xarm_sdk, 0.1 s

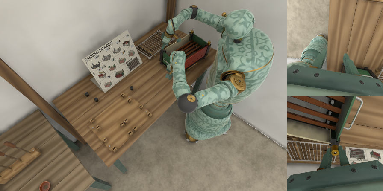R 527 -141 989, 26 -3 -97, 13 99 0, 21. L 401 167 996, 0 0 -100, 79 -61 0, 51. Base. Camera 395 858 1912, 16 -50 -85, -97 -25 -4
right.set_servo_cartesian([527.3, -141.1, 989.0, 179.8, 15.0, 172.3])
right.set_gripper_position(160)
left.set_servo_cartesian([401.3, 167.3, 995.5, -180.0, -0.2, 52.3])
left.set_gripper_position(390)
base.move(0.0, 0.0, 0.0)

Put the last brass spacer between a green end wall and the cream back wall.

right.set_servo_cartesian([527.1, -140.4, 969.8, 179.7, 15.0, 172.2])
right.set_gripper_position(0)
left.set_servo_cartesian([401.5, 167.0, 995.5, -179.9, -0.2, 52.3])
